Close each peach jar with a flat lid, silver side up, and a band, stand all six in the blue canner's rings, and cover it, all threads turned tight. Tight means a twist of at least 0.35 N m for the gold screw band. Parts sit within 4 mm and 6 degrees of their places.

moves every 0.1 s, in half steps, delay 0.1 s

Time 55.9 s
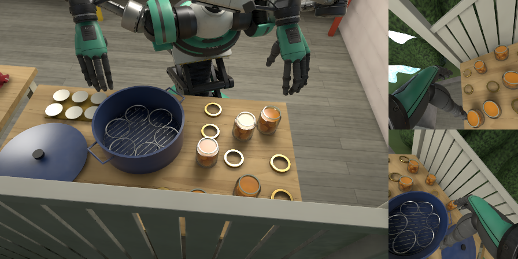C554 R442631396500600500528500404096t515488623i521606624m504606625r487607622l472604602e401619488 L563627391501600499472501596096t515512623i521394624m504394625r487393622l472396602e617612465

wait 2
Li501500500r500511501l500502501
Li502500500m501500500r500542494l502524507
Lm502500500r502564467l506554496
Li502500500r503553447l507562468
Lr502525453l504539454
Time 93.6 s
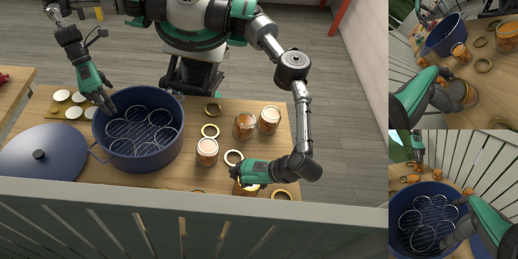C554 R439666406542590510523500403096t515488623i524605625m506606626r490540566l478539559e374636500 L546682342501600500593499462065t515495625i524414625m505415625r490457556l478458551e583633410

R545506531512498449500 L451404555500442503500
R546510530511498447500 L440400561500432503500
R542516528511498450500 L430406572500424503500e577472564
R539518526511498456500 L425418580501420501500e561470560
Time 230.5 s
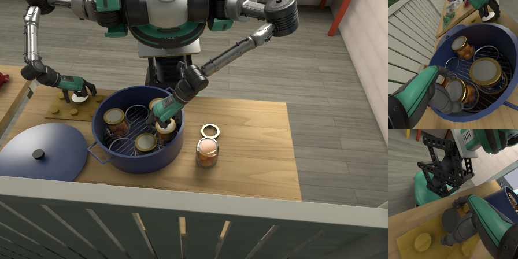C554 R387708445500600500588500547087t515495624i524598626m506598625r490540566l478539560e354637508 L481686393501600496596500529066t515493625i524413626m507412625r490457556l478458551e571613443

L501498501t501476498i499510500m500514498
Lt502466494i499515499m500519496
Lt503454489i498522498m500525495
Rt500506500i500496500m500495500 L501504501t501473497i499512500m500514498
Rt500512500i500490500m500489500 Lt500498500i500501500m500501500
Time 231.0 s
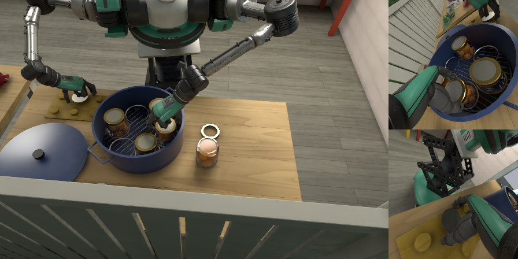C554 R387708445500600500588500547086t515497624i524597626m506597625r490540566l478539560e354637508 L481686393501600496596500529065t515493624i524413626m507412625r490457556l478458551e572613443

Rt500512500i500489500m500488500 Lt500502500i500499500m500499500
Rt500502500i500494500m500494500 Lt500502500i499498500m500498500
Rt500502500i500501500m500499500r500500499l501500499 Lt500502500i499498500m500498500
Rt500502500i500499500m500498500r500500501l501500500 Lt500502500i499497500m500498500
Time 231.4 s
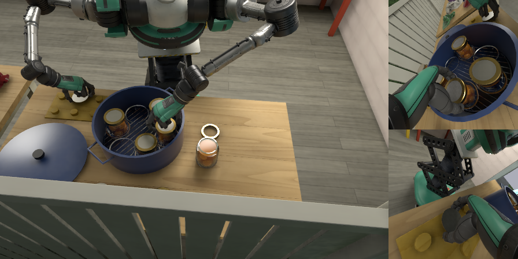C554 R387708445500600500588500547067t515505624i524588626m506587625r490540566l478539560e354637508 L481686393501600496596500529071t515496624i523411626m507409625r490457556l478458551e572613443

Rt500501500i500499500m500499500r500501500 Lt500507500i500493500m500494500r500502502l500501502
Rr500500499l500500499 L499498501t500506500r500501504l500501503
Rt500501500i500499500m500499500 Lt500504500i501497500m500497500r500503505l501503504
Rt500503500i500496500m500498500r500499500l500499500 Lr500501506l501501505
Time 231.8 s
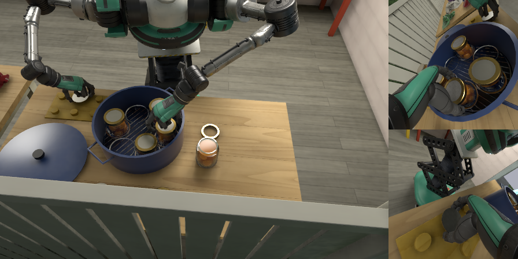C554 R387708445500600500588500547065t515507624i523587626m506586625r490540565l479540559e354637508 L481686394501600496596500529083t515502624i523404626m507404625r490459560l478460554e572613443

Rt500502500i500500499m500499500 Ll500500503
Ri500500499m500499500r500501500l501500500 Lr500499503l500500503
Rt500501500i501500500r500501501l500501500 Lr500500502
Ri500498500m500499500r500501500 Lr500500502
R500498500r500500501l500500501 L500494500l501500502
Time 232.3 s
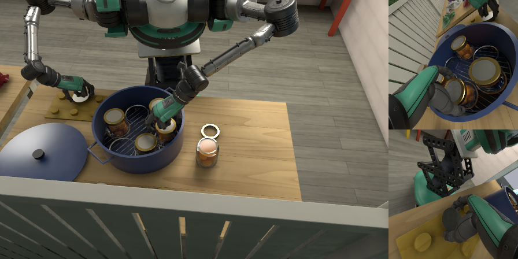C554 R387708445500600500588500547061t515509624i524585625m506584625r490540566l479539559e354637508 L481686394501600496596500529083t515502624i524405626m507404625r490460565l478461558e571613443

R500494500 L500480500
R501484499 L507464501500498500500
R506468497 L519450504500496500500
R515448492500504500500 L538446509500492500500e529476533
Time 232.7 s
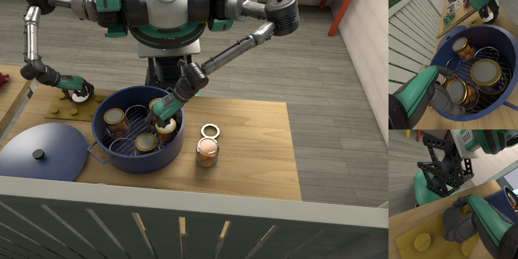C554 R388706445500600500588500547060t515509624i524584625m506584625r490540566l479539560e354637509 L482681394501600496595500530082t515502624i524405626m507404625r490460566l479461560e573611445

R532428483500508500500 L564452513500488500500e545478548
R551414474500512500500 L588466520501482501500e563488564
R568408465500516500500 L610486523503478500500e576506577
R582410456500518500500 L620496524503476500500e578516587
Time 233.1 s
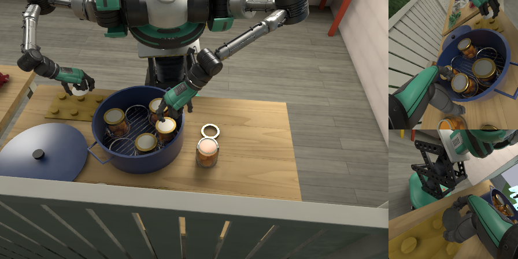C554 R395691441500600500591500542060t515509624i524584625m506584625r490540566l479539560e353638506 L496673397501600496592501540082t515502624i524405626m507404625r490460566l479461560e586609458

R589420452500520500500 L624500526503476500500e574524594
R596436447500520500500 L624502526503476500500e573552595
R603456443499520499500 L624504526501476499500e563560597
R611474440500520497500 L625506524501476499500e553562602
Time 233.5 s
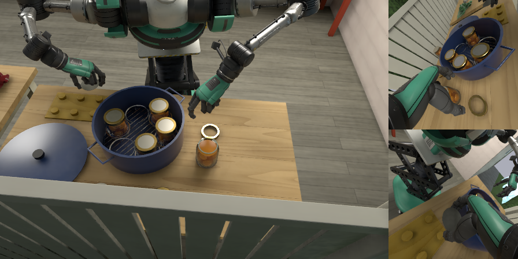C554 R413676431499600500596501529060t515509624i524584625m506584625r490540566l479539560e351637489 L521673402501600498584501555082t515502624i524405626m507404625r490460566l479461560e601618477

R614490437500522497500 L624506526503476500500e542568599
R617498434499522499500 L624506526503476500500
R618500435499520499500 L627506525503476500500
R618500435499520499500 L627506525501476499500
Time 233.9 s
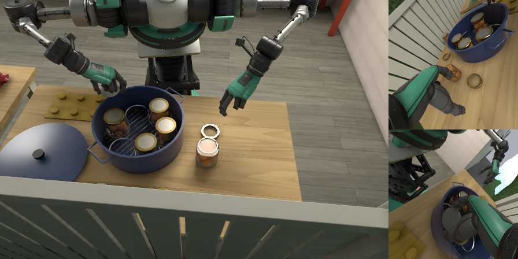C554 R437674418499600501599500515060t515509624i524584625m506584625r490540566l479539560e354635465 L546674407500600498573501568082t515502624i524405626m507404625r490460566l479461560e607631497

R619500434499522499500 L625508527503474500500
R619500434499522499500e561490388 L618510526503476500500
R619502434497520500500e571486394 L604514521501480499500
R618502432497520500500e579482404 L581514516501484499500
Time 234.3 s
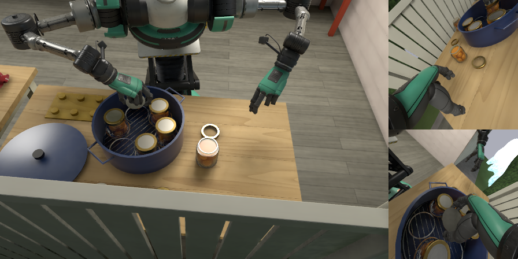C554 R461674406500600501600500500060t515509624i524584625m506584625r490540566l479539560e367633441 L570676412499600499560501580082t515502624i524405626m507404625r490460566l479461560e606641512

R618500432499520499500e588484412 L554512512501488499500
R617500434497522497500e595484422 L530510506
R618502435496522499500e601486430 L513504501
R618502435497522500500e606486440 L503500500
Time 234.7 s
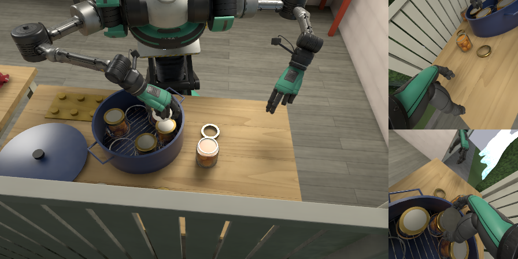C554 R485674392500600501599500486060t515509624i524584625m506584625r490540566l479539560e386630424 L580678414500600500555500584082t515502624i524405626m507404625r490460566l479461560e606643515

R617504434497520500500e616492447
R610504438497520500500e612492459
R594510446499518499500e597496473
R572512458497514497500
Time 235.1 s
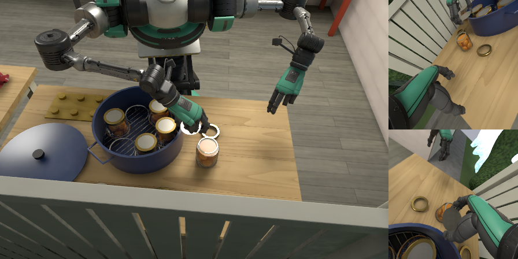C554 R508674380499600501596501472060t515509624i524584625m506584625r490540566l479539560e409628416 L580678414500600500555500584082t515502624i524405626m507404625r490460566l479461560e606643515

R546514472496510499500
R524512484497506500500
R508508491
hold
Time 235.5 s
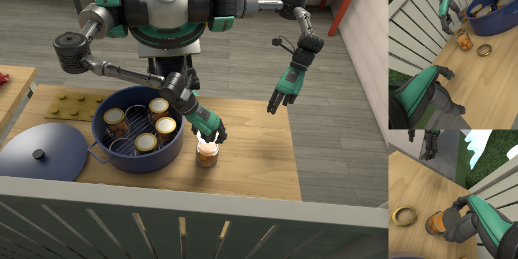C554 R517677375500600501594500467060t515509624i524584625m506584625r490540566l479539560e416629414 L580678414500600500555500584082t515502624i524405626m507404625r490460566l479461560e606643515

hold
hold
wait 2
L499500501500498500500
hold
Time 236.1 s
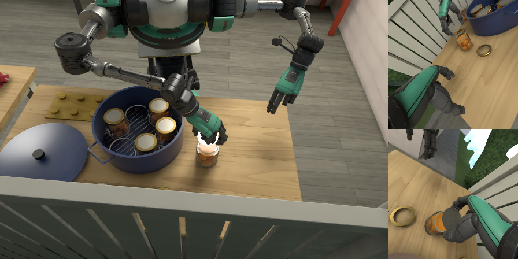C554 R517677375500600500594500467060t515509624i524584625m506584625r490540566l479539560e416629414 L580678414500600500554500584082t515502624i524405626m507404625r490460566l479461560e606643515

hold
L500498500
hold
hold
R500498500 L501498499
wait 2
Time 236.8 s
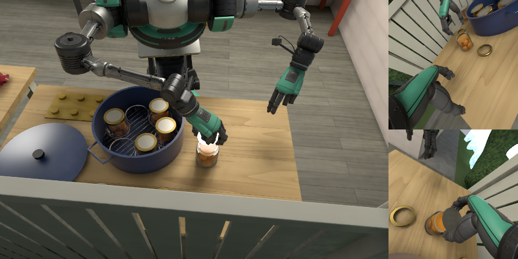C554 R517677375500600500594500467060t515509624i524584625m506584625r490540566l479539560e416629414 L580678414500600500554500584082t515502624i524405626m507404625r490460566l479461560e606643515

hold
R501512501499500501500
R504526501
R506542503497500503500
R506548503496500502500
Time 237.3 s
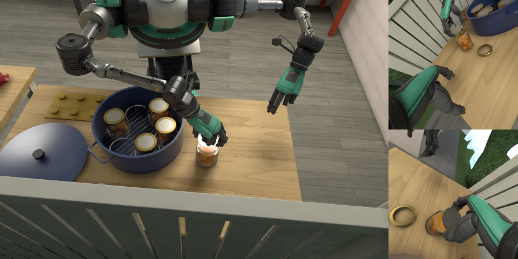C554 R518682375499600499594501467060t515509624i524584625m506584625r490540566l479539560e417631414 L580678414500600500554500584082t515502624i524405626m507404625r490460566l479461560e606643515

R503540503496500502500
R501528501e503504500
R500516500
R499512501t500501500
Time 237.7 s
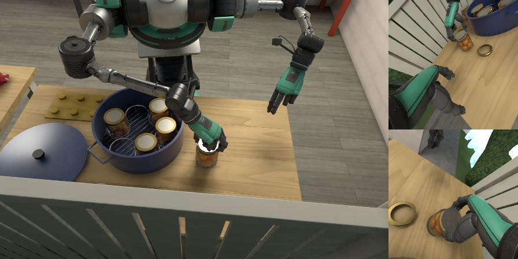C554 R518688375498600497594501467061t515509624i524584625m506584625r490540566l479539560e417632414 L580678414500600500554500584082t515502624i524405626m507404625r490460566l479461560e606643515

R499512501i500499501
hold
Rm500499500r500500499l500500499
hold
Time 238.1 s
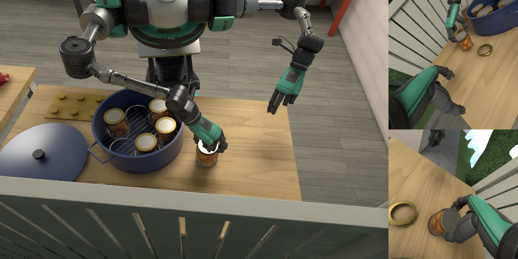C554 R518689375498600497594501467062t515508624i524585626m506585625r490540566l479539559e417633414 L580678414500600500554500584082t515502624i524405626m507404625r490460566l479461560e606643515

hold
Rt500501500i500499500m500499500
Rt500499500i500501500m500501500r500500501l500500501
Rt500498500
Rt500497500i500502500m500502500
Rt500497500i500503500m500503500
Rt500494500i500506500m500506500
R500498500t500492500i500508500m500508500
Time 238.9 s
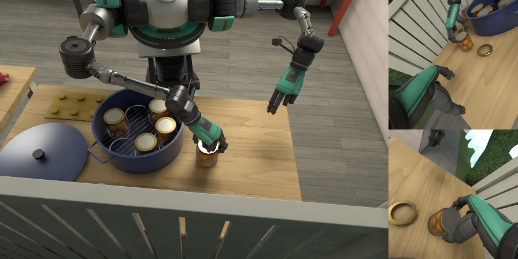C554 R518689375498600498594501467070t515504624i524589626m506589625r490540566l479539560e417633414 L580678414500600500554500584082t515502624i524405626m507404625r490460566l479461560e606643515

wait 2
Rt500499500
hold
Ri500501500
hold
R500496500 L497498500
R499486499 L489498498
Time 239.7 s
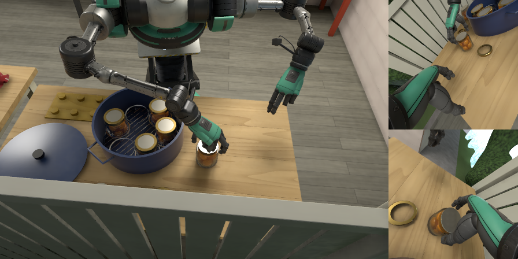C554 R518689375498600497594501467083t515498624i524596626m506595625r490540566l479539560e417633414 L580678414500600500554500584082t515502624i524405626m507404625r490460566l479461560e606643515

R496470496500502500500 L476496497
R484452485500504500500 L453496492
R468440470500508500500 L429498488
R446442447501514499500 L405504482
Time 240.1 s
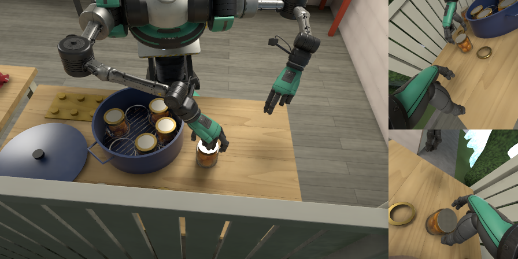C554 R516682373498600497594501465083t515498624i524596626m506595625r490540566l479539560e415630414 L574678413500600500554500584082t515502624i524405626m507404625r490460566l479461560e606640512

R427452429501518499500e470480505 L389508478
R414474414503520500500 L382510477
R408490408501522499500 L382512480
R411516411501522499500 L382512480e493450414
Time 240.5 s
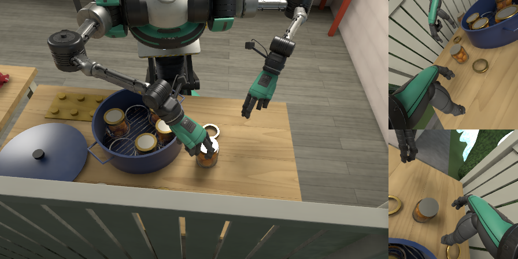C554 R501674358498600499588501453083t515498624i524596626m506595625r490540566l479539560e409628415 L551680409501600500554500584082t515502624i524405626m507404625r490460566l479461560e607633498

R419536419501522499500e489508503 L385514480e483444407
R434566436500522500500e490530499 L397520481e477450410
R447592448500522500500e491548497 L415534486e475468419
R463602460500520500500e497550497 L443550488
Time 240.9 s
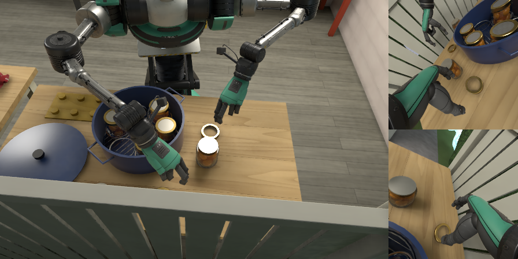C554 R486684343499600500580501440083t515498624i524596626m506595625r490540566l479539560e407635416 L529684405500600500554500584082t515502624i524405626m507404625r490460566l479461560e603624480

R474588470499518499500e503536500 L466558493
R485568486499512499500e503528500 L487564499
R490542493 L497560503
R496520496500502500500 L501548501
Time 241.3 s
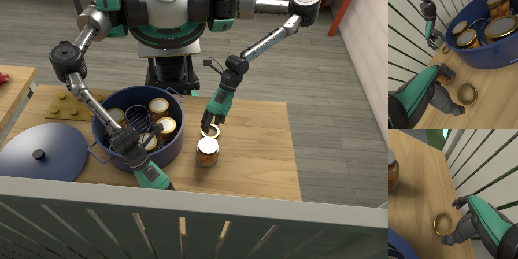C554 R481701337500600500573500432083t515498624i524596626m506595625r490540566l479539560e407641415 L522695403500600500554500584082t515502624i524405626m507404625r490460566l479461560e601625473

R497506497 L500530500
L500514500
hold
hold
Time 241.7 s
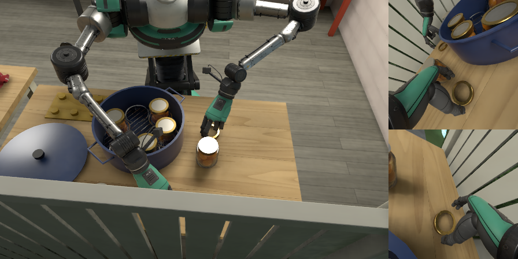C554 R480702337500600500573500431083t515498624i524596626m506595625r490540566l479539560e408641415 L522701403500600500554500584082t515502624i524405626m507404625r490460566l479461560e600627472

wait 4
R501506501 L500506503
R503516500 L500516503
R503528500 L500528503
R503534497 L499532501e498522493
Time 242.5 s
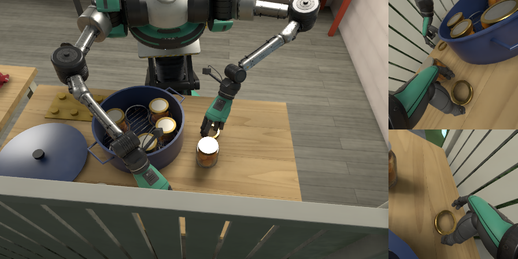C554 R481705337500600500573500431083t515498624i524596626m506595625r490540566l479539560e408643415 L522703404500600500554500584082t515502624i524405626m507404625r490460566l479461560e600628472

R501530499 L497530503e500524494
R503522500 L499522501
R501512501 L500512503
hold
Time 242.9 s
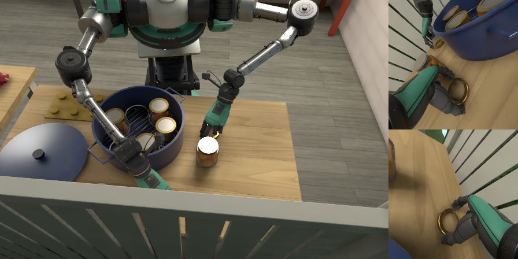C554 R481710336500600500573500431083t515498624i524596626m506595625r490540566l479539560e410645415 L522709404500600500554500584082t515502624i524405626m507404625r490460566l479461560e600631471

hold
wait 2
R500500500
Rt500506500i500496499m500494500 Lt500495500i500504500m500506500
Rt500511500i500491499m500490500 Lt500490500i500510500m500511500
